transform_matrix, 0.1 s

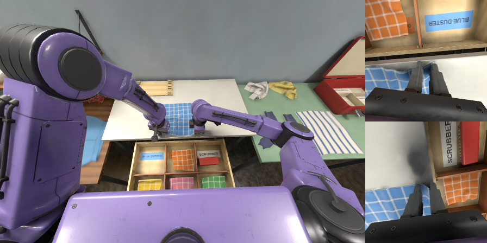R 425 -92 134, 0 -1 -100, -100 0 0, 19. L 422 104 132, 0 0 -100, 27 96 0, 18. Base. Camera 119 -3 749, 53 -2 -85, -3 -100 0
right matrix: 0.005 -1.000 -0.003 0.425 -1.000 -0.005 -0.009 -0.092 0.009 0.003 -1.000 0.134; gripper: 0.019
left matrix: -0.964 0.266 0.001 0.422 0.266 0.964 -0.004 0.104 -0.002 -0.004 -1.000 0.132; gripper: 0.018
base: 0.000 0.000 0.000

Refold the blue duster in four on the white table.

right matrix: 0.005 -1.000 -0.005 0.418 -1.000 -0.004 -0.009 -0.092 0.009 0.005 -1.000 0.134; gripper: 0.028
left matrix: -0.964 0.267 0.000 0.423 0.267 0.964 -0.004 0.111 -0.001 -0.004 -1.000 0.131; gripper: 0.027
